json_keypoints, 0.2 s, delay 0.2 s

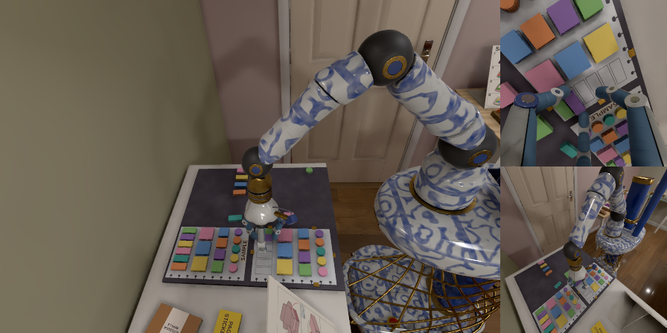R 549 134 34, 0 20 -98, 86 49 10, 46, tips 0 -32 146, 25 15 146, -27 16 146. Base. Camera 473 565 715, 14 -72 -68, -99 -9 -11
{"arm": {"points": [548.7, 110.6, 152.1, 520.2, 118.1, 31.3, 576.8, 150.5, 37.7], "thumb": [0.0, -31.8, 146.2], "index": [25.1, 14.7, 145.6], "middle": [-27.0, 16.2, 146.3]}, "base": [0.0, 0.0, 0.000]}

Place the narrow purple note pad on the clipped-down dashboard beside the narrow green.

{"arm": {"points": [548.3, 111.3, 143.7, 520.8, 119.3, 22.9, 575.8, 150.8, 29.2], "thumb": [0.0, -30.8, 146.2], "index": [24.9, 14.5, 145.5], "middle": [-26.0, 15.2, 146.3]}, "base": [0.0, 0.2, 0.000]}
